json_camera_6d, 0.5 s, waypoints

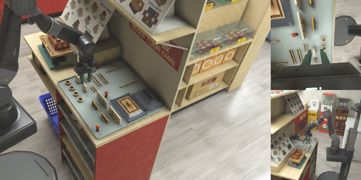R -259 -49 1533, -13 71 70, -82 32 -48, 30. Base. Camera 1179, 12 -71 -69
{"arm": {"position": [-0.259, -0.049, 1.533], "rotation": [0.559, 0.631, -0.538, -0.819, 0.319, -0.476], "gripper": 0.030}, "base": [0.000, 0.000, 0.000]}

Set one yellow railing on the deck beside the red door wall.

{"arm": {"position": [-0.205, 0.040, 1.507], "rotation": [0.577, 0.618, -0.534, -0.808, 0.337, -0.483], "gripper": 0.030}, "base": [0.000, -0.001, 0.000]}
